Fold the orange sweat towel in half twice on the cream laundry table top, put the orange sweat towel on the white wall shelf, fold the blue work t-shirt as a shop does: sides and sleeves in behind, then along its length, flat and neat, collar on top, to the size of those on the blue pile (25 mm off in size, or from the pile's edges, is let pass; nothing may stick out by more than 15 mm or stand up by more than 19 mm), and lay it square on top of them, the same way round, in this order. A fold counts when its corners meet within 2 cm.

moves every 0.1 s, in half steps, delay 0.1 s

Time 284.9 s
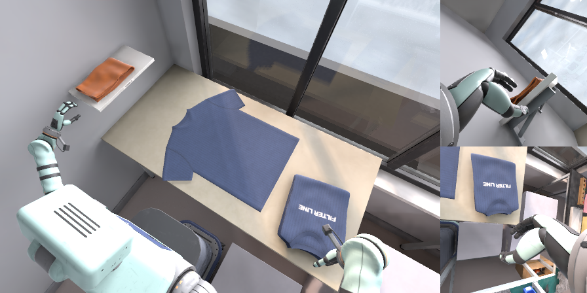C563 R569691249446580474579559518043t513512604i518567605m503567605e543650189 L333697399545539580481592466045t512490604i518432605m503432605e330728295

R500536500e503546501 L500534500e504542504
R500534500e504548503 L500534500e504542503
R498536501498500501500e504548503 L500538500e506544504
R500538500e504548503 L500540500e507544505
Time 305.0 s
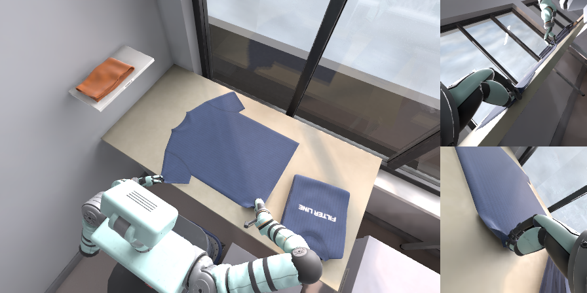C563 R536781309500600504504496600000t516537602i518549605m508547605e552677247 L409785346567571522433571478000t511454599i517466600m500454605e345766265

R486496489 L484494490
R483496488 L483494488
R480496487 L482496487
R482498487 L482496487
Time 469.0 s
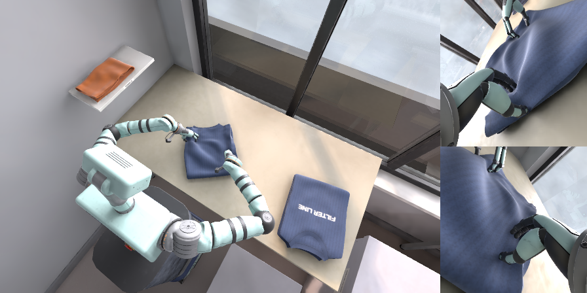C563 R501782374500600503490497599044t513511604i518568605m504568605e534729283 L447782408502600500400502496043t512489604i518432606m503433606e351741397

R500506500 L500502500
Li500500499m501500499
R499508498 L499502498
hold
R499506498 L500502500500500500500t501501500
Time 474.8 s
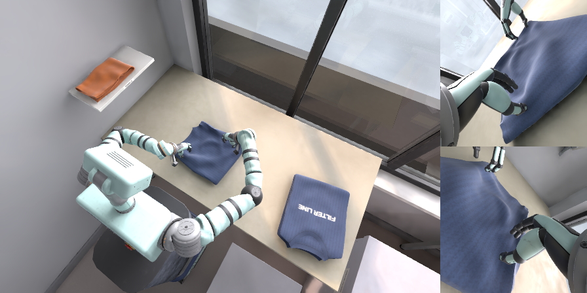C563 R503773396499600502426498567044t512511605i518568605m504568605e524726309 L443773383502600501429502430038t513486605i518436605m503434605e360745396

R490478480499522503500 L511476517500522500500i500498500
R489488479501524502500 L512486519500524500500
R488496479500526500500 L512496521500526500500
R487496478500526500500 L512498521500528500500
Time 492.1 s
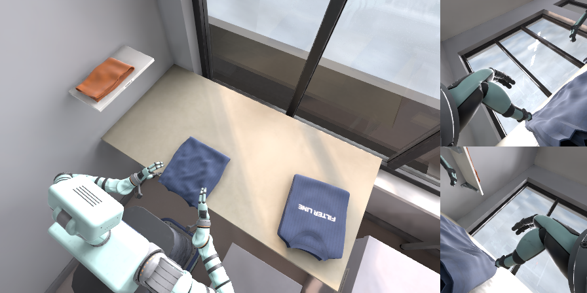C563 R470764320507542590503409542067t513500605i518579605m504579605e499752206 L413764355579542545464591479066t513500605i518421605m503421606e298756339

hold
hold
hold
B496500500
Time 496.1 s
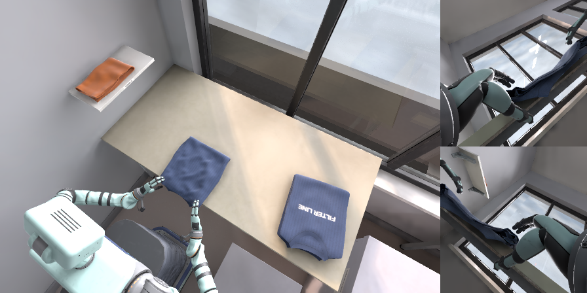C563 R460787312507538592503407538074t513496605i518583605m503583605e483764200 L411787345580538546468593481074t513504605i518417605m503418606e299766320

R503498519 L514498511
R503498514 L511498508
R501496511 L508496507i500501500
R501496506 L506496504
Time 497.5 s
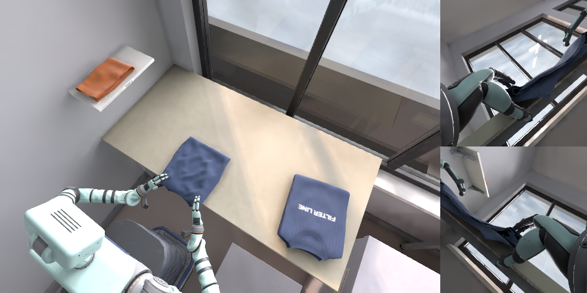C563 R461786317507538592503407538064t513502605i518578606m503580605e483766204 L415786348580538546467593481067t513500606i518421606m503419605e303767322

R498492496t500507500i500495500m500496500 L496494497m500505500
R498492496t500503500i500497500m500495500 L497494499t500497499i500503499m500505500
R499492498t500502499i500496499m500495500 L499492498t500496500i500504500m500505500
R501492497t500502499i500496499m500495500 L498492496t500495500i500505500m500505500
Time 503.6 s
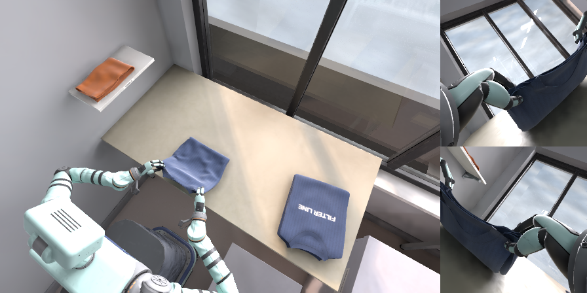C563 R467754325496566575521427565005t514532603i518549605m503550604e504744214 L419754357569566528449573453002t514469604i517454605m504455605e303746345

R510454515486500507500 L508454516487500509500t501484494e518444545
R509452513486500507500 L507452514487500509500e517444538
R508452512487500509500 L506452513487500509500i499511495e516446532
R507452510487500509500 L504452509487500509500e516446528
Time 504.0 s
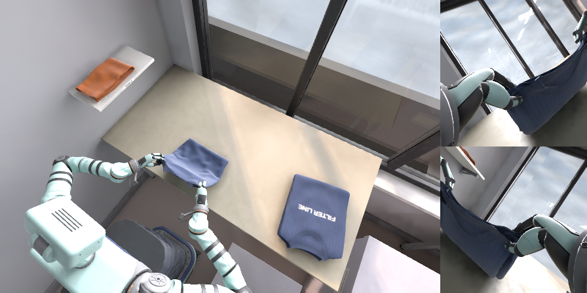C563 R469746328492573568524435572005t514532603i518549605m503550604e509735219 L420746360565573522445565447002t513469604i517454605m504455605e306737352

R505454506487500509500 L503454505487500509500e514446524
R504454503487500509500t501513495 L502454504487500509500e513446522
R501452502487500509500 L501454502487500509500e512446519
R500452500487500509500 L499452498487500509500m500504498e510446515
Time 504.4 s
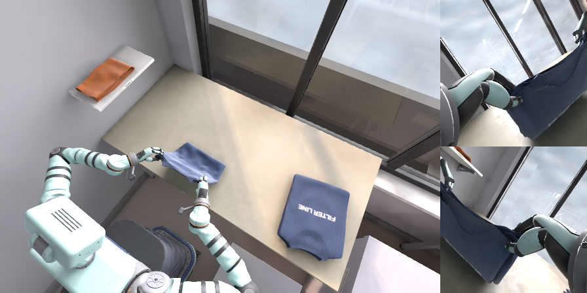C563 R470737330487579560529445578005t514532603i518549605m503550604e513722224 L421737362560579514441555441002t513469604i517454605m504455605e308725357

R498450496487500509500 L496450497487500509500e508444512
R497450495487500509500 L496448496487500509500e507446510
R497448495487500509500 L497448495487500509500e509448509
R496448493486500507500 L495448494487500509500
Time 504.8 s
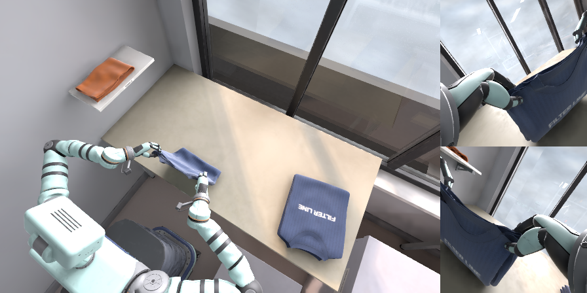C563 R470725329481584551533457584005t514532603i518549605m503550604e514707227 L421725361554584504438543435002t513469604i517454605m503455604e311710360

R496448491486500507500 L494448492486500507500
R494450492487500509500 L494450492486500507500
R493454490487498509500 L493454490487500509500
R495456489487498509500 L493456490487500509500
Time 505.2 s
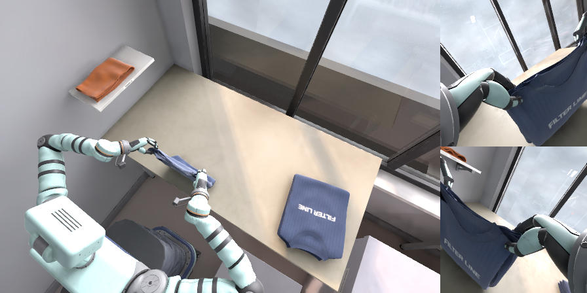C563 R469716327476587543535467588005t514532603i518549605m503550604e514700228 L420716359549587496436533431002t513469604i517454605m503455604e311702361

R493460490487500509500 L495460489488500508500
R493466490488500508500 L494466487488500508500
R492472488488500508500 L492472488488500508500
R494474487488500508500 L491474487488500508500
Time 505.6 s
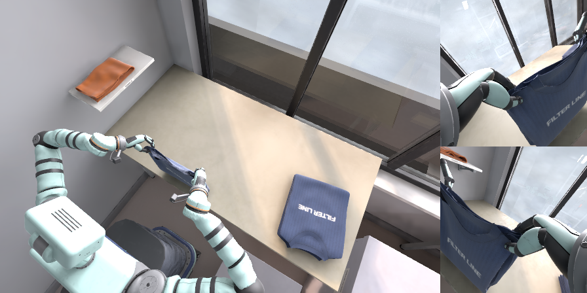C563 R468709325470589534536478591005t514532604i518549605m503549604e513694229 L418709357544589488434522428002t513469604i517454605m503455604e313695360

R490476485487500506500 L490476485488500508500
R488478481487500506500 L488476484488500508500
R488478479488500508500t501513495 L486478480487500506500
R487478478488500508500 L486480476487500506500
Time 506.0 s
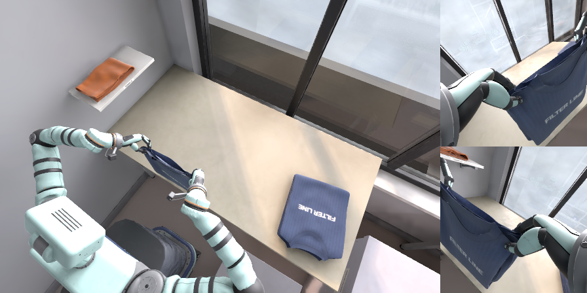C563 R466704322465590525537488592005t514532604i518549604m503549604e513689229 L416704353538590480433512426002t513469604i517454605m503455604e313690360

R483480475488500508500 L483482475488500508500
R482484473490500507500 L482482473488502508500
R482486473489500505500 L481484471490502507500
R483486470487500506500 L481486471490500507500
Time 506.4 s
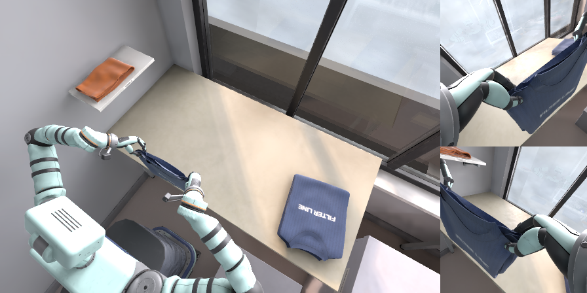C563 R462701316460590518538498593005t513532604i518548604m503549604e512686228 L413701348533590471432502426002t512469604i517454605m503455604e313686359

R480490470488498508500 L480490470488500508500
R481492471490498507500 L480492470489500505500
R488494481 L488496481495500503500
L495496494
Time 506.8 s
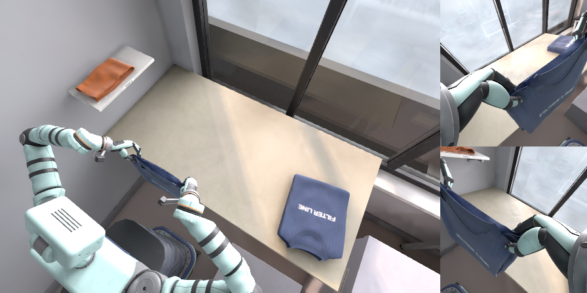C563 R458700310456589511537507593005t513532604i518548604m503549604e511683226 L409699341529589465433493426002t512469604i517454605m503455604e311683357

hold
hold
hold
hold
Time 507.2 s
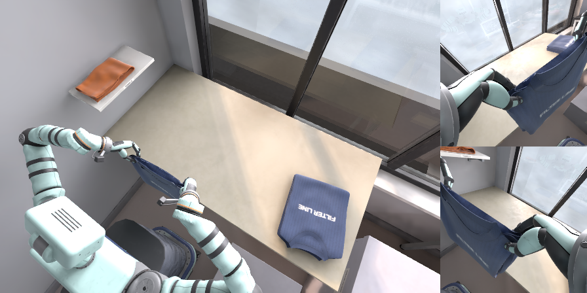C563 R458699310456589511537507593005t513532604i518548604m503549604e511683226 L408699341529589465433493426002t512469604i517454605m503455604e311683357

hold
hold
hold
hold
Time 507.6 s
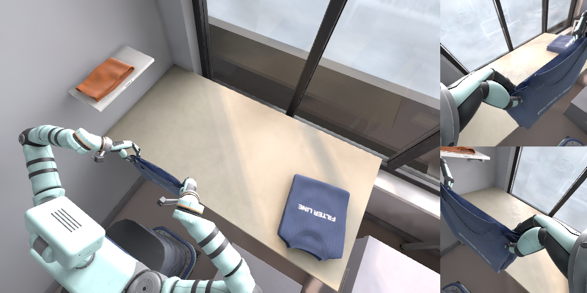C563 R458699310456589511537507593005t513532604i518548604m503549604e511683226 L408699341529589465433493426002t512469604i517454605m503455604e311683357

hold
hold
hold
hold
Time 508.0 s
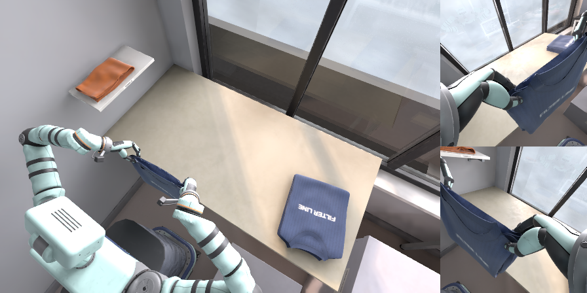C563 R458699310456589511537507593005t513532604i518548604m503549604e511683226 L408699341529589465433493426002t512469604i517454605m503455604e311683357

hold
hold
hold
hold
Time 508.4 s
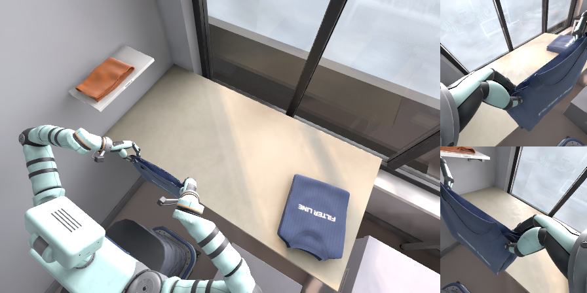C563 R458699310456589511537507593005t513532604i518548604m503549604e511683226 L408699341529589465433493426002t512469604i517454605m503455604e311683357

hold
hold
B505499500
B517498499
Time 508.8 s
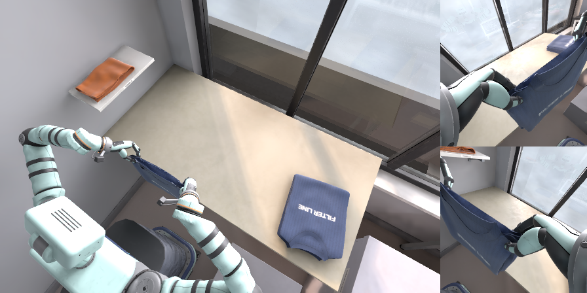C563 R458699310456589511537507593005t513532604i518548604m503549604e511683226 L408699341529589465433493426002t512469604i517454605m503455604e311683357

R504500503498500501500 L504500503498500501500 B531497499
B542497499
B548496498
B549495498
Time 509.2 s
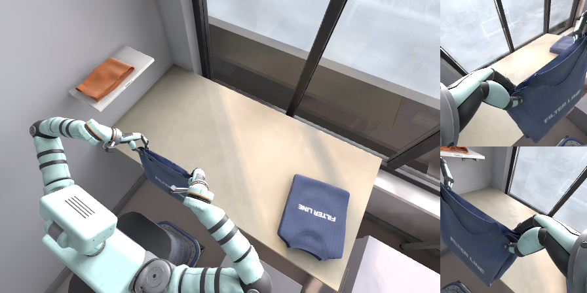C563 R467699321455589510537508592005t513532604i518548604m503549604e518683236 L418700353529589464433492427002t512469604i517454605m503455604e319683367

B545496498
B535497499
B522498499
B509497500
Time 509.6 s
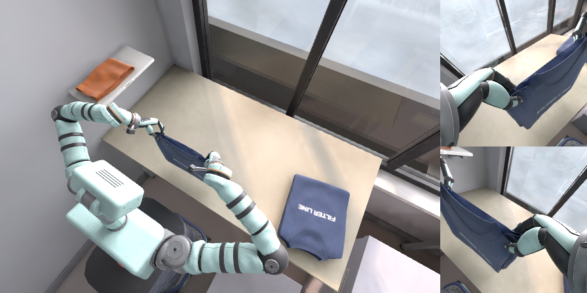C563 R480700336455589510538508592005t513532604i518548604m503549604e530683250 L430700368528589464432492427002t512469604i517454605m503455604e331683383

B501488500
B500474500
B501465500
B501466500
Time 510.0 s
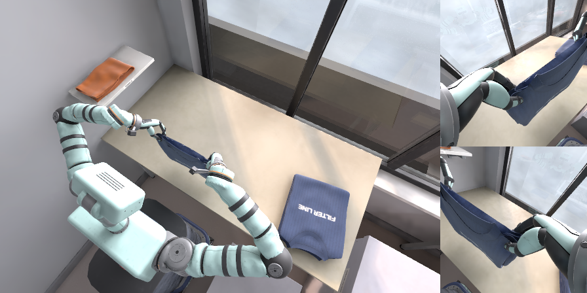C563 R483699332456589510538508592005t513532604i518548604m503549604e536683249 L434699364530588464432493427002t512469604i517454605m503455604e337682381

B501477500
hold
hold
hold
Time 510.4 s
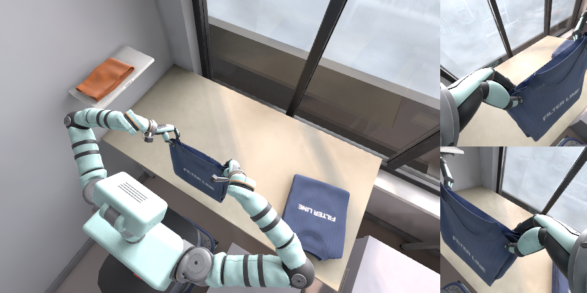C563 R495700328455589511538508592005t513532604i518548604m503549604e545683245 L446700359528589464432492427002t512469604i517454605m503455604e346683376

hold
hold
hold
hold
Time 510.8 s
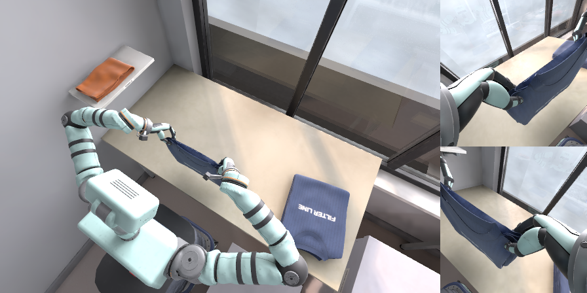C563 R492700328455589510538508592005t513532604i518548604m503549604e545683244 L443700360529589464432492427002t512469604i517454605m503455604e346683377

hold
hold
hold
hold
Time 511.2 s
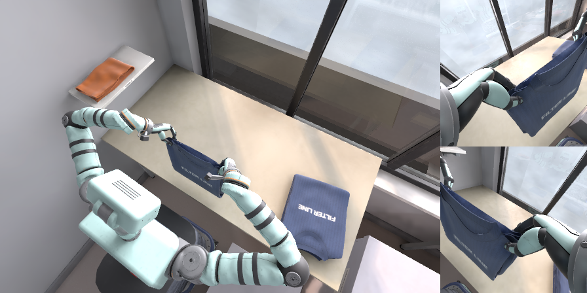C563 R492699328456589510538508592005t513532604i518548604m503549604e545683244 L443700360529589464432492427002t512469604i517454605m503455604e346683377

hold
R501498497
hold
hold
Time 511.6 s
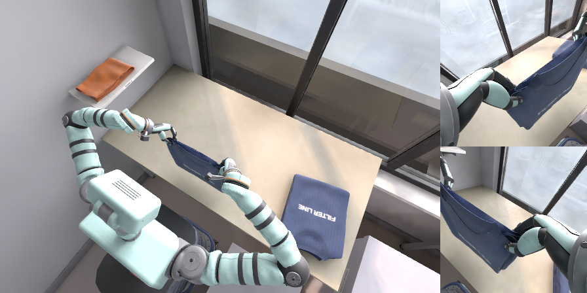C563 R493700328455589511538508592005t513532604i518548604m503549604e545683244 L443700360529589464432492427002t512469604i517454605m503455604e346683377

hold
hold
hold
hold
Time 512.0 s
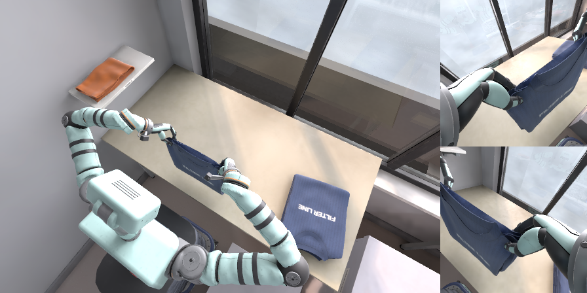C563 R493700328455589510538508592005t513532604i518548604m503549604e545683244 L443700360529589464432492427002t512469604i517454605m503455604e346683377

hold
B501497507
B502492523
B503488538
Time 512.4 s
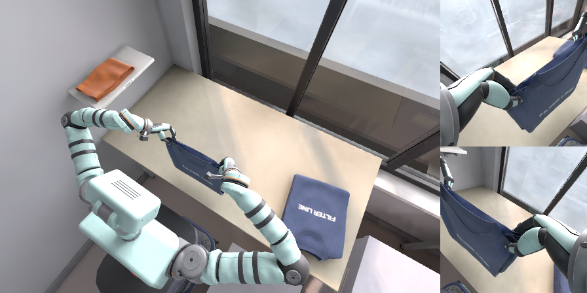C563 R492699330455589510536508593005t513532604i518548604m503549604e545683245 L442700361529589464433492426002t512469604i517454605m503455604e345683376

B504486543
B503488536
B501494521
hold
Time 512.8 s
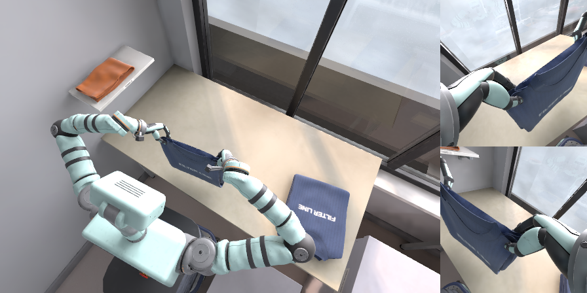C563 R490700337454589505525508596005t513532604i518548604m503549604e552683259 L437700362533589468442492419002t512469604i517454605m503455604e338683366

hold
hold
hold
hold
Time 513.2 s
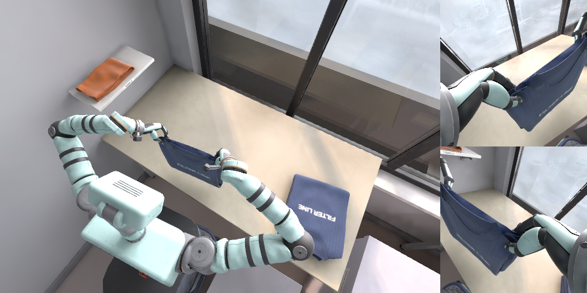C563 R488699337455589504525508597005t513532604i518548604m503549604e552683261 L435700362533589468443492418002t512469604i517454605m503455604e337683365

hold
hold
hold
hold
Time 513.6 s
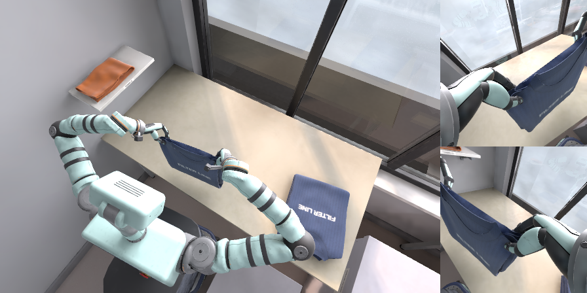C563 R489700337454589504525508597005t513532604i518548604m503549604e552683261 L436700362533589468443492418002t512469604i517454605m503455604e337683365

hold
hold
hold
hold
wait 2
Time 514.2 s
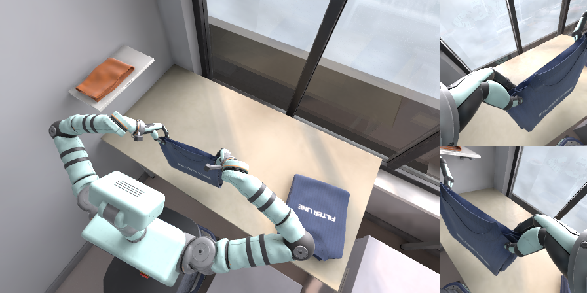C563 R489700337454589504525508597005t513532604i518548604m503549604e552683261 L436700362533589468443492418002t512469604i517454605m503455604e337683365

hold
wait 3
R505514493500502500500 L505514493500502500500
R510532488 L511532490
R507536492 L508536494
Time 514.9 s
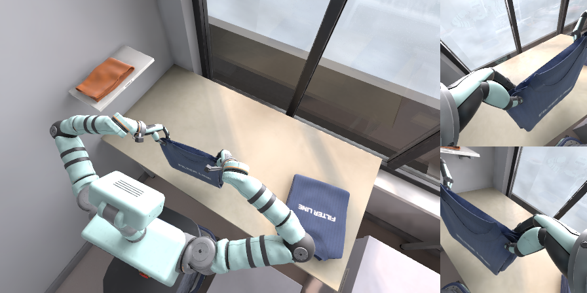C563 R490702336454589505526508596005t513532604i518548604m503549604e552683259 L437702361533589468442492419002t512469604i517454605m503455604e337683365

R504532498 L502534499
R500530500 L498530501
R500528500 L498526501
R501524502 L499524503
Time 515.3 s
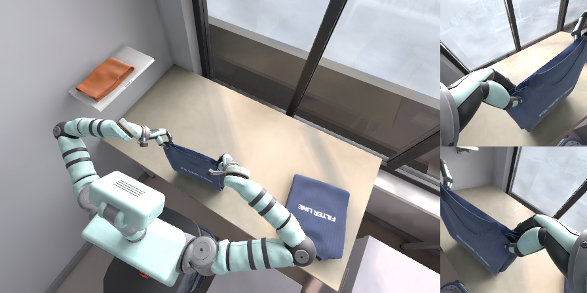C563 R491710336454589505526508596005t513532604i518548604m503549604e553686257 L437710361533589468442492419002t512469604i517454605m503455604e337687366

R503518505 L504520507
R507516514 L507516514
R511516521 L510514520
R511518521 L509516522
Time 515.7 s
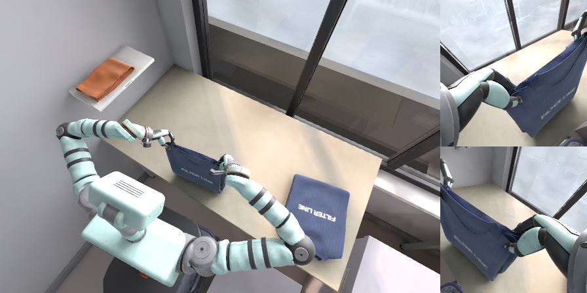C563 R492715339454589505526508596005t513532604i518548604m503549604e553689258 L439715364533589468442492419002t512469604i517454605m503455604e338690367

R511518521 L509518522
R510520520 L511522521500500500500
R508524521500502500500 L511526521
R509528522498502501500 L511528521498500501500
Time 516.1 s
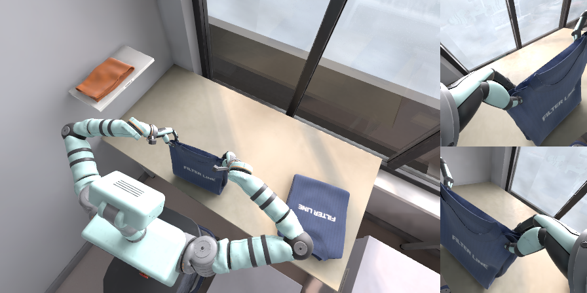C563 R494720344454589505526508596005t513532604i518548604m503549604e554692261 L441720369533589467442491419002t512469604i517454605m503455604e340694369

R512530523498500501500 L509530522
R512530523 L509530522
R511532521498500501500 L509530522498500501500
R512532523 L512532523
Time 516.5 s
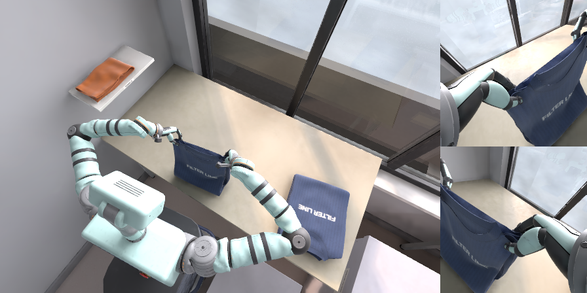C563 R497728350454589503526510596005t513532604i518548604m503549604e554697265 L444728375532588466442490419002t512469604i517454605m503455604e342699371

R512532525 L512532525
R512532525498500501500 L511532526498500501500
R511532526 L511532526
R511532526498500501500 L512532525
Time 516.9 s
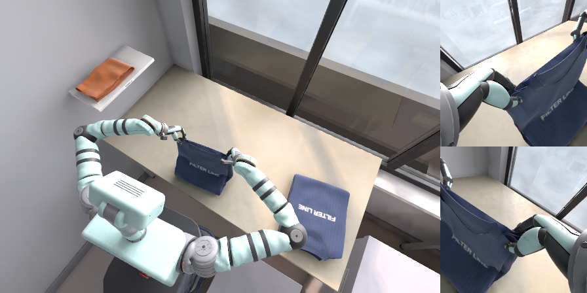C563 R500736356453588501525512596005t513532604i518548604m503549604e554702269 L447735381531588464441488420002t512469604i517454605m503455604e345704372

R512532525 L512532525498498501500
R512530525498502501500 L512530528
R512530525 L512530528498500501500
R513530527500500500500 L512532525
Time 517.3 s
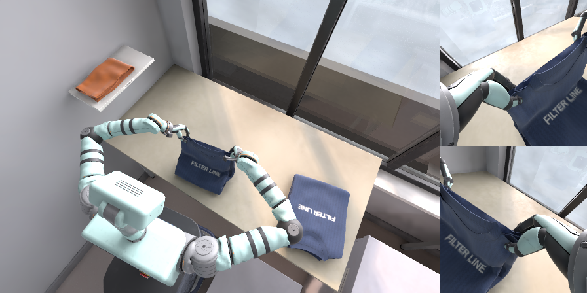C563 R503743362452588500526514596005t513532604i518548604m503549604e553708273 L450743387530588463442486420002t512469604i517454605m503455604e348709374

R513530527498500501500 L512530525
R512530525 L512530528498500501500
R511530526 L512530528
R512530528498500501500 L513528527
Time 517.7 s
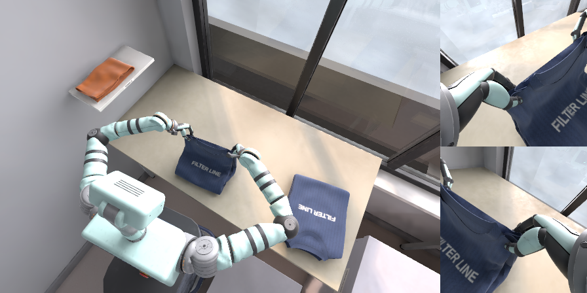C563 R506751368451587499526515595005t513532604i518548604m503549604e551713277 L453751394529587461441484421002t512469604i517454605m503455604e353714375

R512526525 L512526525500498500500
R507514514 L507516514
hold
hold
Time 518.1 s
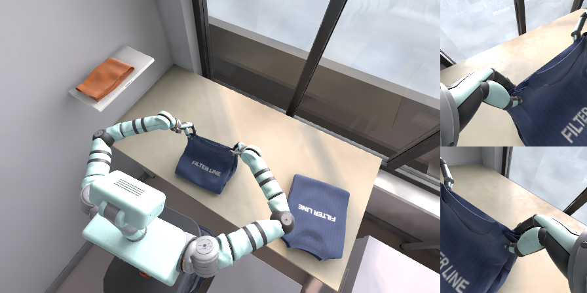C563 R508756373451587498525517595005t513532604i518548604m503549604e549717281 L455756398530587461442484420002t512469604i517454605m503455604e357718375

hold
hold
hold
hold
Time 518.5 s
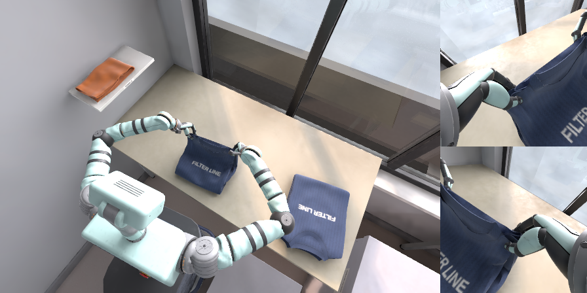C563 R508756373451587498525516595005t513532604i518548604m503549604e549717281 L455756398530587461442484420002t512469604i517454605m503455604e357718375

hold
R506506513499500498500 L504504512498500501500
R512514525 L510514524
R514518529498500501500 L512518530499500503500
